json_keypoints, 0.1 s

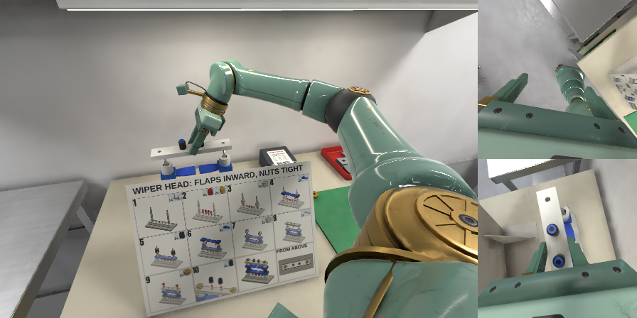R 544 -368 246, 28 41 -87, 82 -57 0, 39. L 424 304 402, 0 0 -100, 0 -100 0, 110. Base. Head -49 35. Camera 105 -66 568, 54 -61 -58, -75 -66 0
{"right": {"points": [510.0, -417.3, 349.6, 519.4, -350.7, 245.9, 568.2, -384.5, 245.6]}, "left": {"points": [424.4, 303.9, 521.6, 424.5, 238.8, 401.6, 424.4, 368.8, 401.6]}, "base": [0.0, 0.0, 0.000], "head": [-0.850, 0.619]}

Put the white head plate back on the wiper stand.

{"right": {"points": [521.0, -430.8, 340.4, 534.7, -367.2, 236.6, 575.3, -395.4, 236.5]}, "left": {"points": [424.4, 303.5, 521.6, 424.5, 238.5, 401.6, 424.4, 368.5, 401.6]}, "base": [0.1, 0.2, 0.000], "head": [-0.848, 0.620]}
